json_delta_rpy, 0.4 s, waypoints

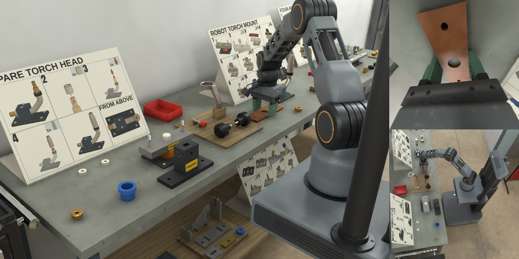R 477 -289 14, 0 0 -100, 100 1 0, 56. Base. Camera -273 878 616, 61 -65 -45, -73 -69 1

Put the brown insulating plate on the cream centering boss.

{"arm": {"position": {"x": -1.0, "y": 7.0, "z": 40.1}, "grip": 0.49}}
